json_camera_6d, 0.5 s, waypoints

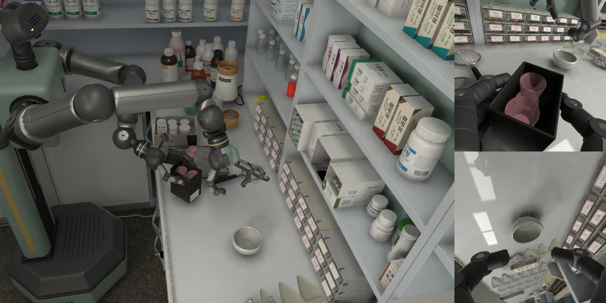R 21 117 1162, 29 91 30, 94 -33 10, 48, tips 0 -34 129, 23 103 129, 0 32 131, -23 101 130. L -138 74 1273, 86 51 3, -28 52 -81, 60, tips 0 42 145, 23 -32 146, 0 -36 146, -23 -40 146. Camera 992, 7 -76 -65
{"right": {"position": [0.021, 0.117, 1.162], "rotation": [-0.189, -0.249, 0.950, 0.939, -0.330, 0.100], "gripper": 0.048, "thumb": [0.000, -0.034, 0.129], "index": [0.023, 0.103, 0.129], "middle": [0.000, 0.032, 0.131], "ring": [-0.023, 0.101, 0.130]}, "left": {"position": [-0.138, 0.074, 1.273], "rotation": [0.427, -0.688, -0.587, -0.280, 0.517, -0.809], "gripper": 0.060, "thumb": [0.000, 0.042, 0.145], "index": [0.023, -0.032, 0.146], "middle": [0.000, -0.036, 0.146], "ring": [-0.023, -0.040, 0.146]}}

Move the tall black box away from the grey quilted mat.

{"right": {"position": [0.021, 0.117, 1.162], "rotation": [-0.189, -0.249, 0.950, 0.939, -0.330, 0.100], "gripper": 0.048, "thumb": [0.000, -0.034, 0.130], "index": [0.023, 0.102, 0.130], "middle": [0.000, 0.032, 0.130], "ring": [-0.023, 0.103, 0.129]}, "left": {"position": [-0.105, -0.075, 1.328], "rotation": [0.399, -0.737, -0.546, -0.064, 0.572, -0.818], "gripper": 0.046, "thumb": [0.000, 0.024, 0.142], "index": [0.023, -0.028, 0.145], "middle": [0.000, -0.026, 0.144], "ring": [-0.023, -0.026, 0.145]}}
